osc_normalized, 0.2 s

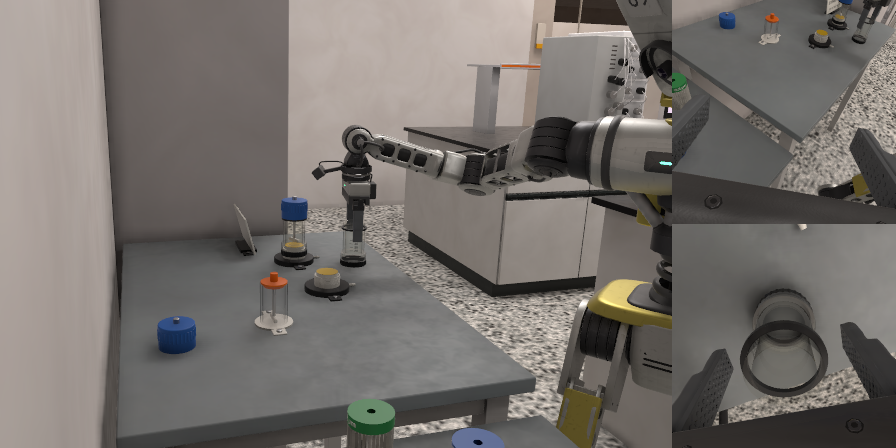R 58 -654 78, 0 0 -100, -72 -70 0, 85. L 405 67 278, -4 -92 -38, -100 7 -7, 110. Camera 1203 148 452, -78 -58 -25, -60 80 2

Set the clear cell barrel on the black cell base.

[0.000, 0.000, -0.003, 0.000, 0.000, 0.000, 0.04, 0.000, 0.000, 0.000, 0.000, 0.000, 0.000, -1.00]
